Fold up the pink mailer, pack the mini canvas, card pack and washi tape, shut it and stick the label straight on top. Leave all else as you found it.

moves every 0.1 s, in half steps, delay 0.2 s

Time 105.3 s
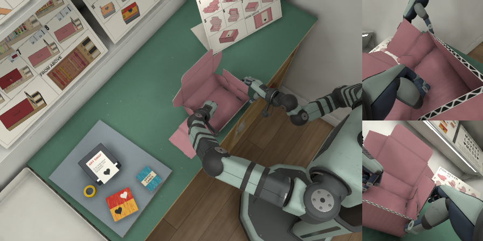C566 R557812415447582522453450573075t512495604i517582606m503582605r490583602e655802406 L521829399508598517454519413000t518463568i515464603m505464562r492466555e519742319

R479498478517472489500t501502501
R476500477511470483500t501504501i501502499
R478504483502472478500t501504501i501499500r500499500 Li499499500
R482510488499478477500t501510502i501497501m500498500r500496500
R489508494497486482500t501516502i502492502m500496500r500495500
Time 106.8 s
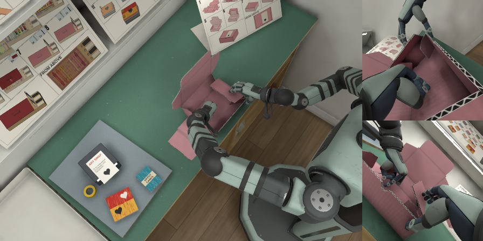C566 R551814411457589515425455549070t512500605i517584605m503581605r490578602e656792419 L520824398508598516455518413000t518463568i516465602m505464562r492466555e518737317

Rt500502500 L497406493501502508500
Rt500501500r500499500 L486432486504502520500
L477458479505502530500
Rt500499500 L473476476507502534500i500499500
L473488476506504536500
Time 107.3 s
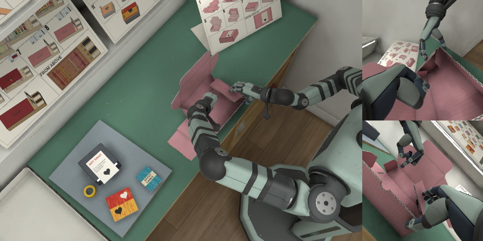C566 R551813411456589515426455549069t513501605i517585605m503580605r490577602e656792419 L517804396496598518452514413000t518463568i515460604m505464562r492466555e518719310

Ri501496500 L473494476505504535500
Rt500498500m500501500r500506500 L472492479507504536500i500501500
L474492478507502536500i500502500
L480494482505502528500i500501500
Rm500501500 L489496489i500499500
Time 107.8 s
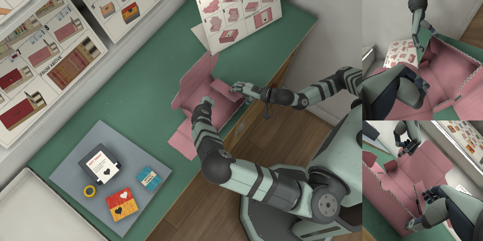C566 R551813411456589515426455549071t513499605i517585604m503580605r490581602e656792419 L509801390466591524447503415000t518463568i515460604m505464562r492466555e519711306

hold
hold
L502500499
Lt500499502i499496502
Rt500502500m500499500r500494500 Lt499501514i498484504
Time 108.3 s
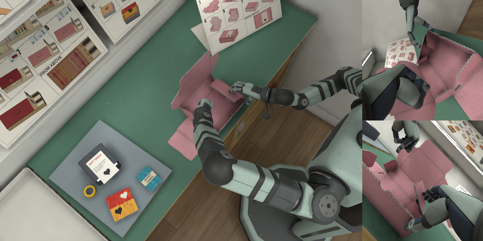C566 R551813411456589515426455549072t513498605i517585604m503581605r490582602e656792419 L507800389460588525446500416000t518463568i515462604m505464562r492466555e519710306

Lt497515532i497467504
Rr500495500 Lt496540534i499460500
Lt496543521i500466496
Lt498533505
Lt499516497
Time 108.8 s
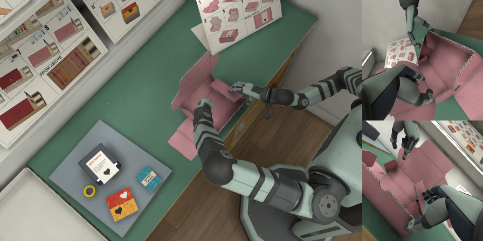C566 R551814411456589515426455549072t513499605i517585604m503580605r490576602e657792419 L507800389460588525446500416040t514495606i513421607m505464562r492466555e519710306

hold
hold
Li500497499
Lt500493501i500503500
L499502498t500489502i500507501
L496506500t500487501i500510501
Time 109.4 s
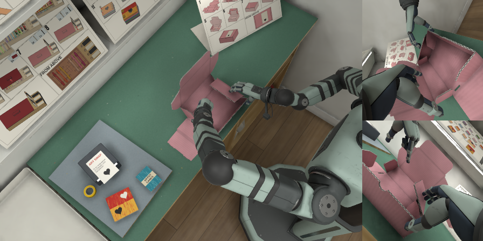C566 R551814411456589515426455549072t513499605i517585604m503580605r490576602e657792419 L507801389460588525446500416059t513510603i513413604m505464562r492466555e519710306

L496508500t500488500i500508499
L496506500501498502500t500489500
L495504498t500490500
L495506498t500489500i500503499
L495506498i500507500
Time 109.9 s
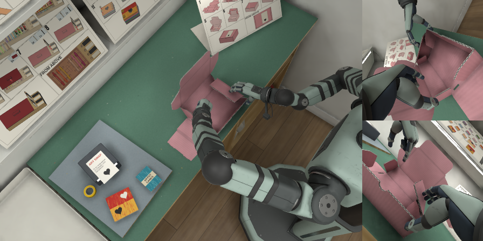C566 R551814411456589515426455549072t513499605i517585604m503580605r490576602e657792419 L506802389460588525447500415034t513492605i513427606m505464562r492466555e519711306

L496506500502498499500t500498500i500510500
L496506500t500498500i500505500
L495506498500498500500t500498500i500505500
L495506498t500495499i500506499
L496506500t500501500i499500500
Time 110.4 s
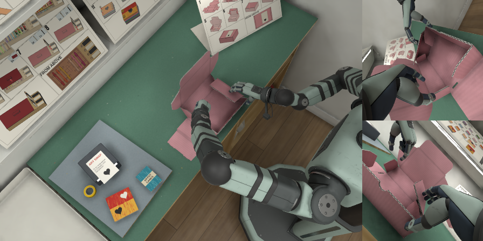C566 R551814411456589515426455549072t513499605i517585604m503580605r490576602e657792419 L504804389460588525448500415021t513484605i513435605m505464562r492466555e518713306

L496506500t499500500i500501500
L495506498500498500500t500489498i501511498m500500499r500500499
L495506498t500501500i500500501m500499500
L494510500t500502500i499499500m500500501r500500501
L490524506i499496501m500500501r500500501
